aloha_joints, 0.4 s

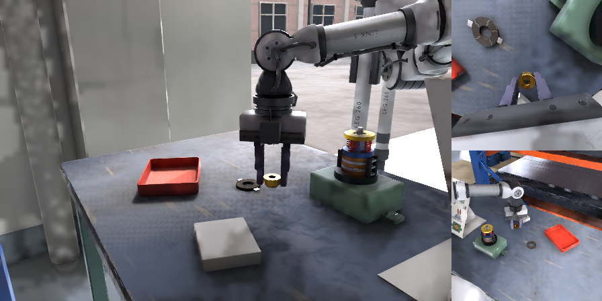R joints -41 109 97 98 72 80 -81, 756 -78 66, 1 0 -100, -43 90 0, 32. Torso joints 563. Base. Camera 1257 249 311, -72 -63 -30, -65 76 -3
[-0.708, 1.905, 1.696, 1.716, 1.260, 1.403, -1.407, 0.29, 0.563, 0.000, 0.000, 0.000]

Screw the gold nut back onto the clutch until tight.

[-0.729, 1.906, 1.559, 1.691, 1.238, 1.542, -1.696, 0.24, 0.565, 0.000, 0.000, 0.000]
